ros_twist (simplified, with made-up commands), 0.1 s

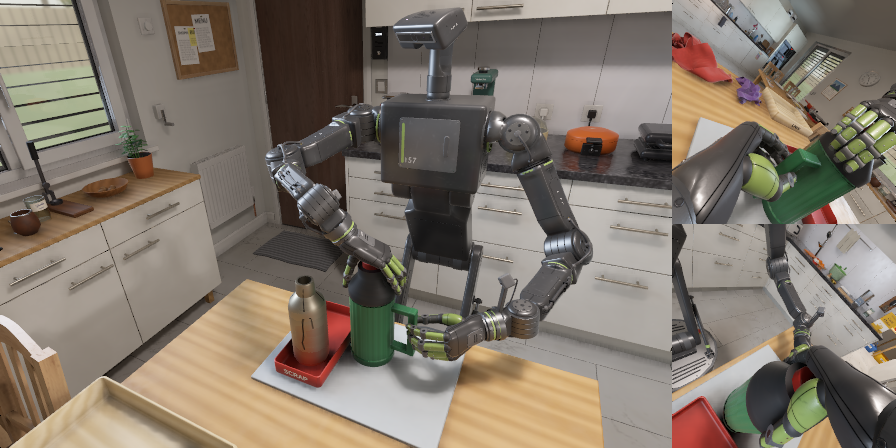R 492 3 203, -1 -1 -100, -37 93 0, 96, tips 13 -12 123, 22 102 125, 4 102 126, -12 99 121, -28 99 105. L 501 103 129, -4 -99 -14, -100 4 0, 16, tips 15 -31 124, 21 -62 125, 4 -62 125, -13 -63 121, -27 -59 110. Base. Camera 1141 280 703, -78 -43 -45, -46 88 -5

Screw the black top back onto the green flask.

right_twist: {linear: {x: -0.002, y: 0.005, z: 0.001}, angular: {x: -0.04, y: 0.06, z: -1.77}}
right_gripper: {position: 0.084}
right_thumb: {thumb_x: 0.015, thumb_y: -0.001, thumb_z: -0.004}
right_index: {index_x: 0.000, index_y: 0.000, index_z: 0.000}
right_middle: {middle_x: 0.000, middle_y: 0.000, middle_z: 0.000}
right_ring: {ring_x: 0.000, ring_y: 0.000, ring_z: 0.000}
right_little: {little_x: 0.000, little_y: 0.000, little_z: 0.000}
left_twist: {linear: {x: -0.001, y: -0.004, z: 0.001}, angular: {x: 0.00, y: 0.00, z: 0.00}}
left_gripper: {position: 0.001}
left_thumb: {thumb_x: 0.000, thumb_y: 0.000, thumb_z: 0.000}
left_index: {index_x: 0.000, index_y: 0.000, index_z: 0.000}
left_middle: {middle_x: 0.000, middle_y: 0.000, middle_z: 0.000}
left_ring: {ring_x: 0.000, ring_y: 0.000, ring_z: 0.000}
left_little: {little_x: 0.000, little_y: 0.000, little_z: 0.000}
cmd_vel: {linear: {x: 0.000, y: 0.000}, angular: {z: 0.00}}
